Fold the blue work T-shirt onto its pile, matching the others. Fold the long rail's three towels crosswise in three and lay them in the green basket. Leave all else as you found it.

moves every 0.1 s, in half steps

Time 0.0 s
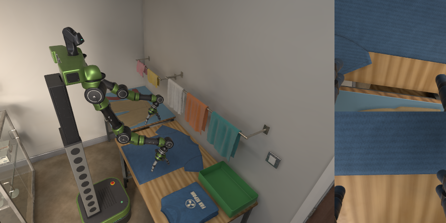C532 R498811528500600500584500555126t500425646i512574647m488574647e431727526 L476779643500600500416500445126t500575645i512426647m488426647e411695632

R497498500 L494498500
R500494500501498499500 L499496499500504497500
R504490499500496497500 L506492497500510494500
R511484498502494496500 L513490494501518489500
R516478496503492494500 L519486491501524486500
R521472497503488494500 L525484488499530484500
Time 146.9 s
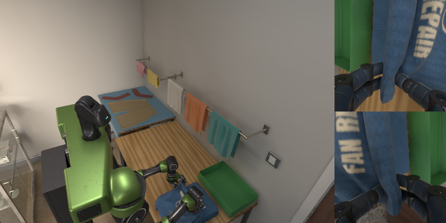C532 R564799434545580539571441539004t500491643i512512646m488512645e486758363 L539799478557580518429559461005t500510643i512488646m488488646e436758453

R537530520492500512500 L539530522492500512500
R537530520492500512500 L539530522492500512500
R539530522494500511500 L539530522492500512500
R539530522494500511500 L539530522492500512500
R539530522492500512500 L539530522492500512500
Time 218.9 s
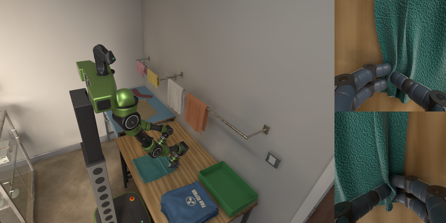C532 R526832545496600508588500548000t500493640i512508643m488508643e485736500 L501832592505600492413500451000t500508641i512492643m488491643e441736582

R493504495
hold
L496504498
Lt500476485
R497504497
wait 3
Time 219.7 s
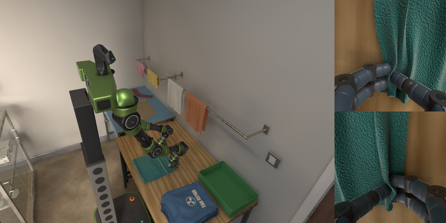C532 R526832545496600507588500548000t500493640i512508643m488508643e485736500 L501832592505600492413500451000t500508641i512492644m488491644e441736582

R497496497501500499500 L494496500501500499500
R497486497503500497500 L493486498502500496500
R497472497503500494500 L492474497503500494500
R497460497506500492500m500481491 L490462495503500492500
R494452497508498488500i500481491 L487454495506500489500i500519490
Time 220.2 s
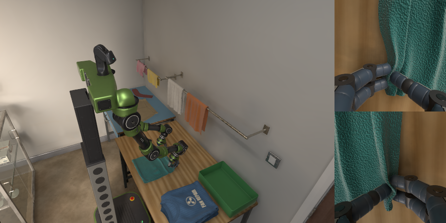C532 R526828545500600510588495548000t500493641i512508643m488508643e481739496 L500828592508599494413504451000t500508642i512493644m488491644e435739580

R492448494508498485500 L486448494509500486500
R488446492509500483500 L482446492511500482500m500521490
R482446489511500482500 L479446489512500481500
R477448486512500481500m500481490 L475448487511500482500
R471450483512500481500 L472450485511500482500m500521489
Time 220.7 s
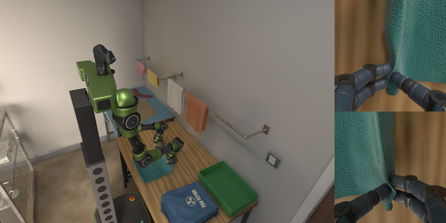C532 R523817543513598517586481548000t500493641i512507643m488508643e469744487 L497817590521598502414519452000t500508641i512493643m488491645e419744575

R470454482511500479500 L470454482511500479500
R466456480511500479500 L466456480511500479500
R463458477511500479500 L463458480511500479500
R460462477512500481500 L461460478512500481500
R461466478511500482500 L461466478511500482500
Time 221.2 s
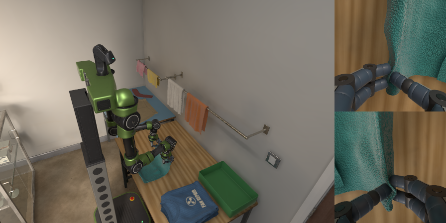C532 R517809540525594524582466546000t500493641i512507643m488508643e455746474 L491808587534594509418534454000t500508641i512492644m488491645e402746570

R464472478509500486500 L463472480509500483500
R470478482506500489500 L468478483508500488500t500476485i500520490
R475482485505500490500 L475484487505500490500
L485490492
hold
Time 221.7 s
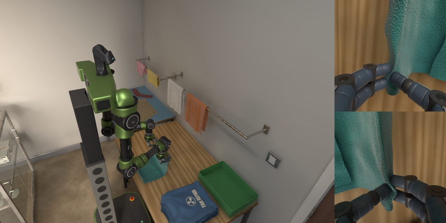C532 R511804537534590529579457544000t500493641i512507644m488508643e447746466 L485804584542590513422543456000t500508641i512492644m488491645e391746567

hold
hold
hold
hold
hold
R489498494503500497500 L489496494503500497500
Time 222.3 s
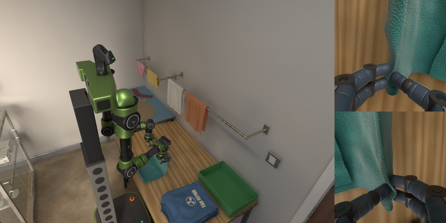C532 R511804537534590529579457544000t500493641i512507644m488508643e447746466 L485804584542590513422543456000t500508641i512492644m488491645e390746567

R482498489504500496500 L481492488504502496500
R471498483505502493500 L470490482505502493500
R466496480506502492500 L460492477506500492500
R457498474506500489500 L452494474506500489500
R452498471508500488500 L445496469508500488500
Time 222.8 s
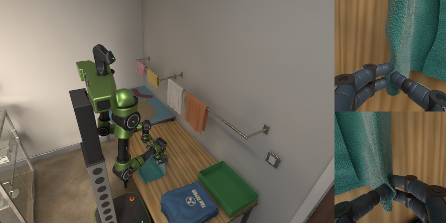C532 R505803534538587531577451542000t500493641i512507644m488508643e441745459 L479802580547587516423549458000t500508641i512492644m488491645e381745566

R446500468508500488500 L441498467508500488500
R443504468508500488500 L438502464508500488500
R445512469506500489500 L439512466506502489500
R449522471505500490500 L441522467505502490500
R452532471506500492500 L443532468503500492500
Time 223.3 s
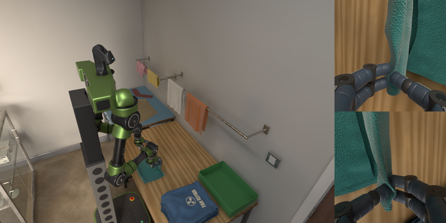C532 R494805527545582535572443540000t500494641i512507644m488508643e433740444 L466804573554582520428557461000t500508641i512492644m488491645e363739569

R453536472505500493500 L446536471505500493500
R453540472505500493500 L448540472505500493500
R455542474503500494500 L449542471
R456544475 L450544472502500496500
R459544475501500499500 L453546475
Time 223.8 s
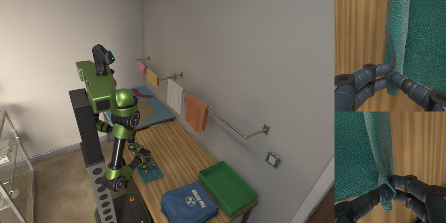C532 R484813522549579537569439538000t500494641i512507644m488508643e434736433 L455812567557579522431561462000t500508641i512492644m488491645e354735578

R460546477 L457548477
R464544478 L459550478
R468542480 L464546481
R473538482 L470542484
R477532486 L477536486
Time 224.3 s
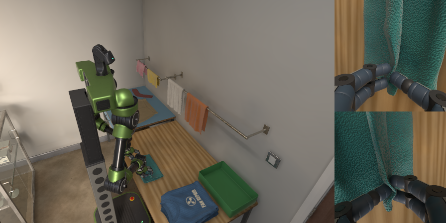C532 R477822518550578537569438538000t500494641i512507644m488508643e439734428 L447822563558578523431562462000t500508641i512492644m488491645e355733588

R482526489 L482530489
R489516494 L489518494
hold
hold
hold
hold
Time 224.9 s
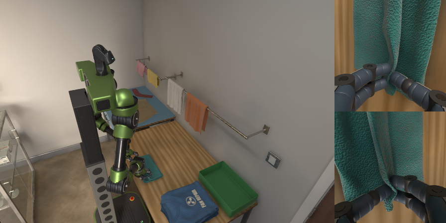C532 R475826517549578537569438538000t500494641i512507644m488508643e442734427 L445826561558579522431562462000t500508641i512492644m488491645e356733591

R504494502 L504494502
R510488505 L510488505
R517480509 L515480508
R522474512 L521474511
R525472515 L523472514
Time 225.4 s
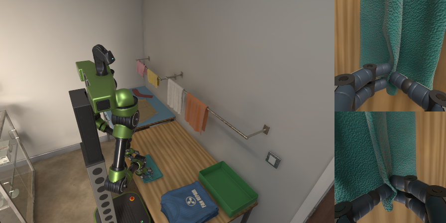C532 R477823518549579537569439538000t500494641i512507644m488508643e439734428 L448822563558579522431561462000t500508641i512492644m488491645e355733588

R528474515 L528476515
R523488514 L523490514
R519506509 L518506511
R507522502 L507522505500500500500
R497530497 L496530498
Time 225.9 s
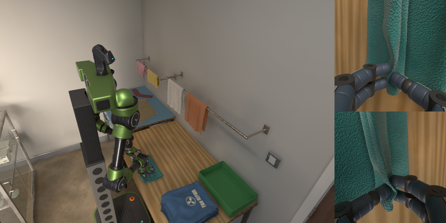C532 R481823520549579537569439538000t500494641i512507644m488508643e436736432 L451823565558579522431561462000t500508641i512492644m488491645e355734582

R489528494 L487528495
R485520492 L485520492
R489512494 L489512494
hold
hold
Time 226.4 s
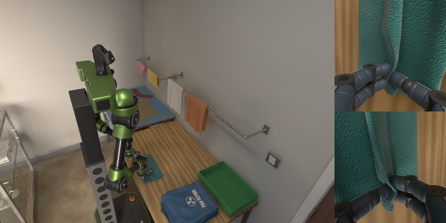C532 R479826519549578538569438538000t500494641i512507644m488508643e438736431 L449826564558579522431561462000t500508641i512492644m488491645e356734584

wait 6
R494500497 L496500498
R489500494 L490500495
R485500489 L485500492
R482500489 L481500491
R482500489 L481500491
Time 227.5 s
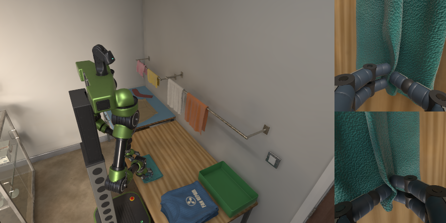C532 R477826518549578537569438538000t500494641i512507644m488508643e440735429 L448826563558579522431561462000t500508641i512492644m488491645e356734587

R485500492 L485500492t500476486i500520490
R492498494t500515492i500487494m500486494 L490498495499500501500t500483492i500514494m500515493
R497496497499500501500t500500501i500499500m500499500 L497496497t500498500i500501500m500502499
R501494499497500503500t500490505i500509503m500508503 L500494500497500503500t500509504i500492502m500493502
R501494501498500504500t500486505i500512503m500511503 L503494500t500512504i500490502m500491502
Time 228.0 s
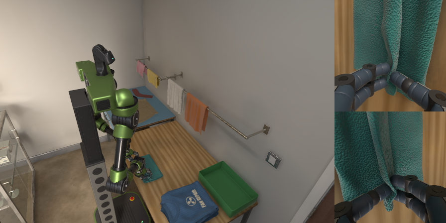C532 R475826517549579537569439538001t500491642i512510645m488510645e441734427 L445826562557579521430561461003t500509643i512490645m488489645e356733589

R503492503498500504500t500484504i500513502m500513502 L503494500498500504500t500515504i500487502m500489502
Rt500492502i500507501m500507501 L503494500498500504500t500507502i500494501m500494501
R503494503498500504500t500495500i500506500m500506500 L504494502498500504500t500506500i500494500m500494500
R504494502t500497500
R504494502498500504500t500496500i500504500m500504500 L503496503498500504500t500504500i500495500m500495500
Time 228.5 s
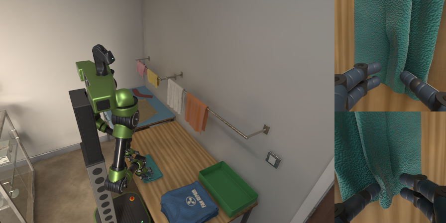C532 R476824517547581536571441539028t500477646i512522647m488522647e439735429 L446825562555581520429558461027t500523646i512479647m488478647e355733587

R503496500497500503500t500497500 L501494501t500503500i500497500m500497500
R503496500497500503500t500496500i500505500m500505500 L504494502498500504500t500505500i500495500m500495500
R501494501497500503500i500503500 L503494500t500503500i500497500m500497500
R501494501498500504500t500495500i500506500m500506500 L504494502497500503500t500505500i500494500m500494500
R503494503498500504500t500497500i500503500m500503500 L501496501497500503500t500503500i500497500m500497500
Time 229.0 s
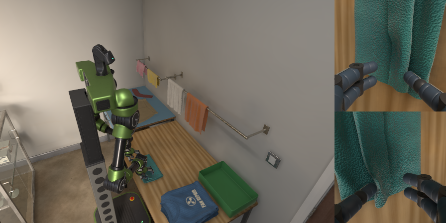C532 R476823517545582535572444540038t500472646i512527647m488527647e437735430 L446823562553583519427556460038t500528646i512473647m488473647e355734584

R504496502t500494500i500506500m500506500 L503496503498500504500t500506500i500494500m500494500
R504496502498500504500t500497500i500503500m500503500 L503496503498500504500t500503500i500497500m500497500
R504496502t500494500i500506500m500506500 L504496502t500506500i500494500m500494500
R504496502497500503500 L503496500497500503500
R501496501 L503496500
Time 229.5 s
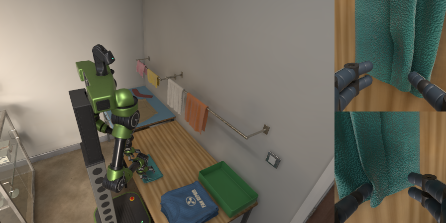C532 R477823518542584534574446541052t500465646i512534647m488534647e436736431 L447823562551584518426554459052t500535646i512466647m488466647e355734582

hold
hold
hold
R499502499498500504500t500498500i500502500m500502500 L500500500498500504500t500502500i500498500m500498500
R499502499495500510500t500496500i500504500m500504500 L499502499495500510500t500504500i500496500m500496500
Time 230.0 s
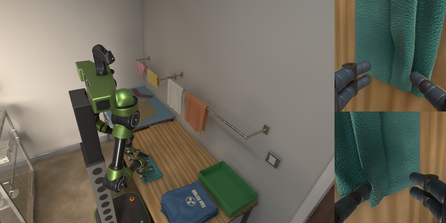C532 R477822518541585533575448541056t500463646i512536647m488536647e436736432 L447822562550585517425552459056t500537646i512464647m488464647e355734581

R496504498491500517500 L496504498491500517500
R496504498489500521500i500503500m500504500 L496504498489500521500t500503500i500496500m500497500
R496506498487500525500t500498500i500503500 L496506498487500525500t500502500i500497500m500497500
R496506498485500528500t500497500i500504500m500504500 L496506498485500528500t500504500i500496500m500496500
R494508497483500529500m500503500 L496508498484500530500t500503500
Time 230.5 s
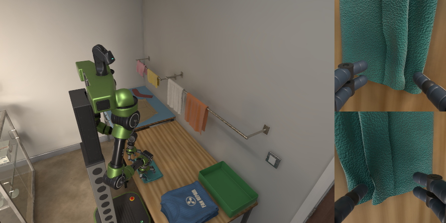C532 R475824517527593525582465545065t500458646i512541647m488541647e434739439 L446824562535593509418535455066t500542646i512459647m488459647e359737574

R494510497483500532500t500497500i500503500m500503500 L494508497484500530500t500503500i500497500
R494512497483500532500 L494510497484500530500
R494512497483500532500 L494512497484498530500
R494514497482500530500 L494516497482498530500
R492516497483500529500 L493518495482500530500
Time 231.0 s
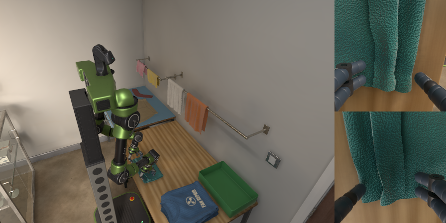C532 R474827516504599513587490548069t500456646i512543647m488543647e437743451 L444827561513599498413511452069t500544646i512457647m488458647e369741568

R489514494485500525500 L490514492486500526500
R483508491488500519500 L486508491489500521500
R477502486492500512500 L479502489494500514500
R472500485495500507500 L474500486
R470500482497500506500 L472500485498500504500
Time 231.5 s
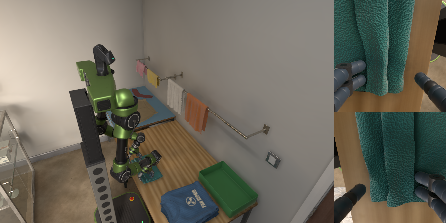C532 R469828514493600506588503548070t500456646i512543647m488543647e439744455 L440828559501600492413497452070t500544646i512457647m488457647e375743567

R470500482 L471498483497500503500
R471498483 L474498486
R474498486 L477498486499500501500
R478500488499500501500 L482500489m500500499
R483500491m500499500 L485500492
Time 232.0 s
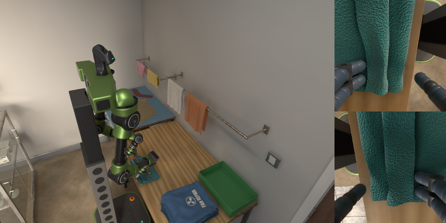C532 R464828511492599505587505548070t500456646i512543647m488543647e437743451 L435828556500600491413495452070t500544646i512457647m488457647e371742568

R489500494 L490500495499500501500
hold
hold
hold
R496496498 L497498497
R494494497 L494494497m500500501
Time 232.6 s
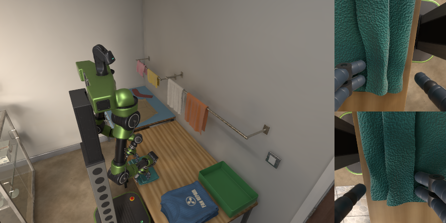C532 R463828510491599505587505548070t500456646i512543647m488543647e437743450 L434828555499599490413495452070t500544646i512457647m488457646e370742568

R490490495 L490490495
R489490494 L489488494
R488488492 L488488492
R488488492 L486488491
R485488492 L486490491
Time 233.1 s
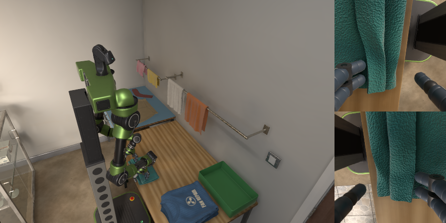C532 R460825509491599505587505548069t500456646i512543647m488543647e436742447 L432825554499600490413495452070t500544646i512457647m488457647e367741569

R485488492 L486490491
R485488492 L488490492
R488490492 L485490492
R488492492 L488492492
R490492495 L489494494
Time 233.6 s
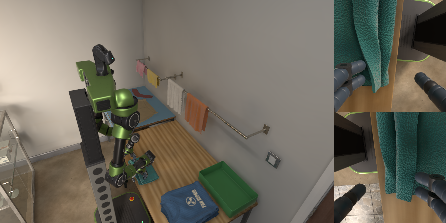C532 R457823507491599505587505548069t500456646i512543647m488543647e435741444 L429824552499600490413495452070t500544646i512457647m488457647e364740570

hold
hold
R499500499
L500498500
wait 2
R496498498t500502500i500498500m500498500 L496498498t500498500i500502500m500501500
R493496495t500507499i500494500m500494500 L494498497t500492499i500506499m500506499
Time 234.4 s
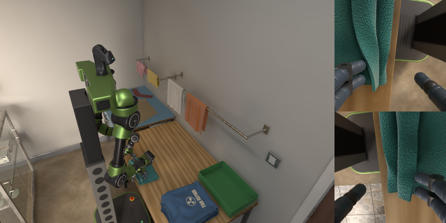C532 R457823507491599505587505548068t500457646i512542647m488542647e435740443 L428823552499600490413495452069t500543646i512458647m488457647e364739571

R488496492500500503500t500504499i500497500m500497500 L489498494t500496500i500503500m500503500
R483496491t500513498i500490499m500490499 L486496494499500501500t500487498i500511499m500511499
R482496489t500499500i500499500m500499500 L483496491t500501500i500501500m500501500
R481496488499498501500t500500501 L483498491t500499500
R481498488t500496501i500502500m500502500 L483500491499500501500t500504501i500498501m500498501
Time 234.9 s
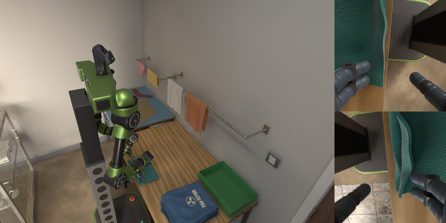C532 R453822505490599505587507549058t500462645i512537647m488537647e434739441 L425822550499599489413494452057t500537645i512463646m488462646e361738572

R479500489499500501500t500500501i500499500m500499500 L485500492t500501500i500500501m500501500
R479502489t500501500 L485502492499500501500
R482504489500500503500t500502500i500497500m500497500 L485504492t500498500i500503500m500503500
R482506489t500506499i500496500m500496500 L485506492499500501500t500494499i500504499m500504499
R482508489t500503500m500497500 L486506491t500497500i500503500m500503500
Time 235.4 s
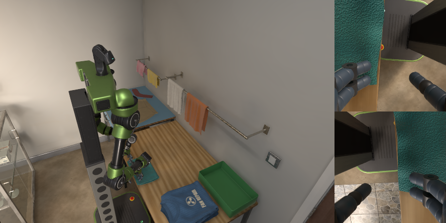C532 R449823503489599504587508549052t500465645i512535647m488534647e435738437 L422823549498599489413493452052t500535645i512466646m488465646e360738574

R485508492499500501500t500508498i500494499m500494499 L489506494499500501500t500492499i500507499m500507499
R489508494t500499500i500499500m500499500 L492506494t500500501i500501500m500500501
R493504495t500499500 Lm500500501
hold
hold
R500500500
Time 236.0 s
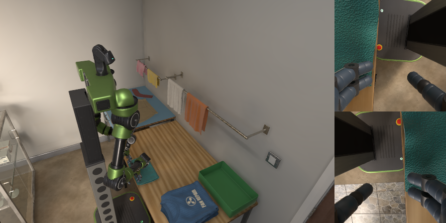C532 R447824501488599504587509549049t500466645i512533647m488532647e435738436 L421824548497599488413492452049t500533646i512467646m488467646e359737575

Lm500500499
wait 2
R506500503501500499500 L504500504501500499500
R510500508503500494500 L511500506504500496500
R518500511506500489500 L519500512506500492500
R521502514508500485500 L525500515508500488500
R525504515511502482500 L528502515509500483500
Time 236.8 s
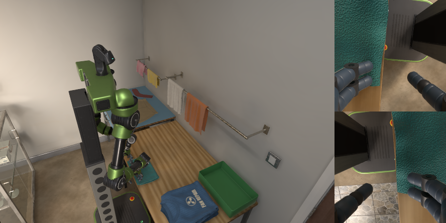C532 R450824503494600507587502549049t500466645i512533647m488532647e435737436 L424824550502600491412498452049t500533646i512467646m488467646e359737574

R526506514511502482500 L528504515511500482500
R526510514511500482500 L528510515511500482500
R523516514511500482500 L525516515511500482500
R519524512509500483500 L519524512509500483500
R514528509508500488500 L512528508506500486500
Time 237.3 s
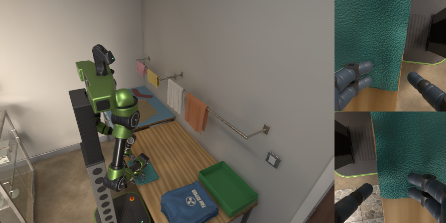C532 R456827506507599514587487548049t500466645i512533647m488532647e436737434 L430827553515599499413513452049t500533646i512467646m488467646e359737576

R508528506 L507528505
R506522503502500496500 L504524502503500494500t500498499i500502500m500503500
R504514502502500496500t500506499i500496499m500496499 L504514502t500494499i500503500
R504508502502500496500t500503500i500497500m500497500 L504506502503500497500t500496500
R504504502502500496500t500506499i500495499m500495499 L506502503502500496500t500494499i500504500m500504500
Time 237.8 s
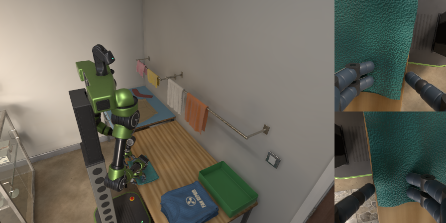C532 R457831507511598516586483548043t500470645i512530646m488530646e437737434 L431831554519598501414517452042t500529645i512470646m488470646e359737576

R504502502502500496500t500519495i500485497m500485497 L506502503502500496500t500486496i500512498m500512498
R504500502502500496500t500531487i500475492m500475492 L506502503502500496500t500498500i500504500m500504500
R506500503504500496500t500532485i500473491m500473491 L506502503502500496500t500493499i500506499m500506499
R508500506504500496500t500528487i500479493m500479493 L506500503503500494500t500494499i500505499m500505499
R506500503503500494500t500511497i500488498m500488498 L506500503505500493500t500491498i500506499m500506499
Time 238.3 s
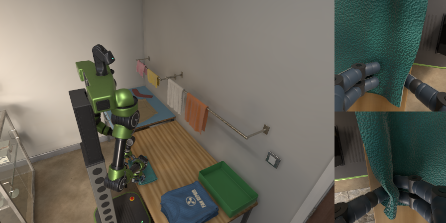C532 R458831508514597518586479547001t500493637i512511641m488511641e437737433 L432831554523597502414521453023t500519643i512478645m488478645e359737577

R506500503503500492500t500506500i500493500m500493500 L506500503506500492500t500492498i500506499m500506499
R506500503506500489500t500505501i500494500m500494500 L506500503506500489500t500493498i500506499m500506499
R504500502509500483500t500504500i500495499 L504500502508500485500t500494498i500507499m500507499
R504500502512500481500m500494499 L504500502509500481500t500494499i500507499m500507499
R504500502514500477500t500504500 L504500502512500478500t500494499i500506499m500507499
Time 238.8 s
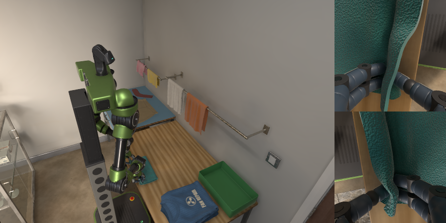C532 R459831508524594523583467546003t500492641i512512644m488512644e440735429 L433831555532594508417532454007t500510641i512486644m488485644e357735582

R506502503515500472500t500506499i500493498m500492498 L504500504514500474500t500494499i500506499m500507499
R504502502517500468500t500514494i500486495m500485494 L503502503518500470500t500493498i500507498m500508498
R504502502519500467500m500485494 L504502502520500466500t500493498i500509498m500509498
R503502500515500475500t500511495i500487495m500487495 L503502500514500474500t500492497i500510497m500509497
Rt500508497i500489496m500489496 L503500500t500491497m500510497
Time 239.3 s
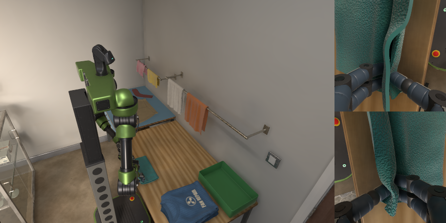C532 R460831509543584533574446541001t500493641i512511645m488512645e456733423 L435831556551584519426554459003t500507641i512487645m488487645e361733599

Rt500506498i500491497m500491497 Lt500489495i500512495m500511496
Rt500508497i500489496m500489496 Lm500512496
Rt500518490i500481491m500481491 Lt500488494i500514494m500513495
Rt500524486i500477488m500476488 Lt500487494
R500500500t500524485i500476488m500476487 Lt500486493i500515494m500514494
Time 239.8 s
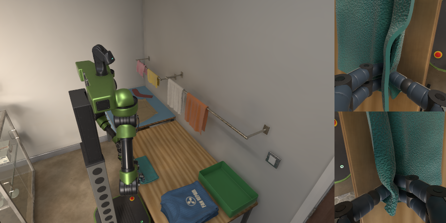C532 R460831509544583534573445540000t500494641i512510645m488511646e458732423 L435831556552583519427555459002t500507641i512487645m488488645e361732601

Rm500476487
Lt500485492i500516493m500515493
Ri500477488 Lt500484492i500517493m500516493
hold
Lt500483491i500518492m500517493
Lt500482490m500518492
Lt500481490i500519491
Lt500480489i500520491m500519491
hold
Lt500479488i500521490m500520491
Lt500479487m500521490
R501496501 L501496501t500478487i500522489
R504488502 L504488502501500499500t500477486i500523489m500522489
